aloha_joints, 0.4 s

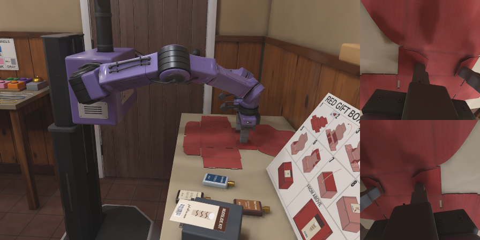R joints 110 15 50 70 -27 -71 55, 599 -72 803, -1 20 -98, 2 -98 -20, 0. L joints 78 20 104 69 -63 -104 80, 598 56 804, 0 -21 -98, 1 -98 21, 0. Torso joints 624. Base. Camera 416 -1096 1245, -6 94 -34, 100 7 2
[1.354, 0.355, 1.822, 1.198, -1.107, -1.819, 1.388, 0.00, 1.925, 0.265, 0.872, 1.214, -0.473, -1.242, 0.952, 0.00, 0.624, 0.000, 0.000, 0.000]

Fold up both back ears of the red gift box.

[1.469, 0.467, 1.764, 1.264, -0.989, -1.984, 1.454, 0.00, 2.051, 0.332, 0.800, 1.261, -0.448, -1.384, 0.972, 0.00, 0.625, 0.000, 0.000, 0.001]
